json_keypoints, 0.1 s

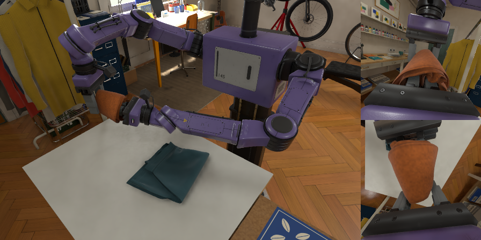R 622 -230 1169, 0 0 -100, 86 51 0, 48. L 608 -201 1175, 49 -85 21, -86 -50 -2, 13. Base. Camera 904 400 1567, -58 -54 -60, -65 76 -5
{"right": {"points": [622.9, -230.6, 1289.0, 593.2, -247.4, 1169.0, 651.8, -213.0, 1168.9]}, "left": {"points": [548.9, -99.4, 1150.1, 593.3, -209.4, 1174.8, 622.0, -192.6, 1175.4]}, "base": [0.0, 0.0, 0.000]}

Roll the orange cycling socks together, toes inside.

{"right": {"points": [622.9, -230.6, 1289.2, 593.9, -247.0, 1169.2, 651.2, -213.3, 1169.2]}, "left": {"points": [548.8, -99.5, 1150.1, 593.0, -209.5, 1174.9, 621.9, -192.7, 1175.4]}}
